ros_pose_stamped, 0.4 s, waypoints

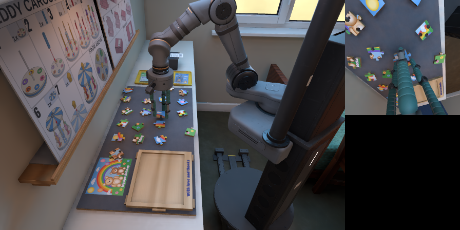R 352 374 51, 0 1 -100, -32 -95 -1, 46. Base. Camera -301 779 633, 64 -46 -61, -58 -82 1
pose: {position: {x: 0.3519, y: 0.3737, z: 0.0513}, orientation: {x: -0.987, y: 0.162, z: 0.003, w: 0.004}}
gripper: {position: 0.0460}
base: {forward: 0.0000, left: 0.0000, turn_left: 0.000}

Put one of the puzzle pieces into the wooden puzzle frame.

pose: {position: {x: 0.2809, y: 0.4468, z: 0.0525}, orientation: {x: -0.990, y: -0.138, z: 0.001, w: 0.003}}
gripper: {position: 0.0365}
base: {forward: -0.0001, left: 0.0001, turn_left: 0.000}
